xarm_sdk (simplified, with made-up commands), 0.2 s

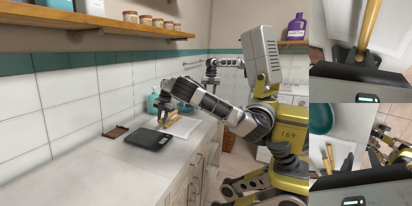R 363 -178 168, -5 14 -99, -88 -48 -3, 44. L 507 160 73, 15 2 -99, -99 -8 -15, 27. Base. Camera -21 938 463, 57 -77 -29, -80 -59 -1
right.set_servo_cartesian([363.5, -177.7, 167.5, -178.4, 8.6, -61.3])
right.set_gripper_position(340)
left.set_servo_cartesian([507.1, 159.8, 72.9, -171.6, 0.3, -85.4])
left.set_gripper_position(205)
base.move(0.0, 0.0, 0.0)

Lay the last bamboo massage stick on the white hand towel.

right.set_servo_cartesian([372.9, -180.9, 147.5, -178.7, 10.1, -69.8])
left.set_servo_cartesian([472.7, 117.5, 68.0, -177.8, -0.1, -85.9])
left.set_gripper_position(2)
base.move(-0.2, 0.0, 0.0)
